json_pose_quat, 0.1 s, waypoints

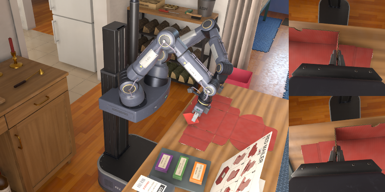R 443 -150 55, -26 0 -97, 0 100 0, 3. L 441 76 54, -26 0 -97, -1 100 0, 3. Base. Camera 783 -1352 990, -39 74 -55, 87 49 3
{"right": {"position": [0.443, -0.150, 0.055], "rotation": [0.130, 0.001, -0.992, -0.001], "gripper": 0.003}, "left": {"position": [0.441, 0.076, 0.054], "rotation": [0.132, 0.005, -0.991, 0.002], "gripper": 0.003}, "base": [0.000, 0.000, 0.000]}

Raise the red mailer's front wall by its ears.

{"right": {"position": [0.449, -0.150, 0.043], "rotation": [0.130, 0.001, -0.991, -0.001]}, "left": {"position": [0.450, 0.076, 0.042], "rotation": [0.130, 0.004, -0.992, -0.001]}, "base": [0.000, 0.000, -0.001]}
